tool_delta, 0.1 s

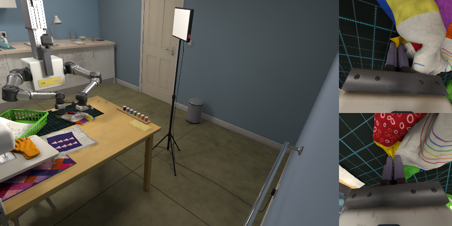R -860 930 1624, 1 100 -1, 60 -1 -80, 2. L -681 929 1627, -2 100 -4, -53 -4 -85, 2. Base. Camera 946, 4 46 89, 100 -9 0

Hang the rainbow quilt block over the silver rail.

R499500488498500498498 L498494485499502493498
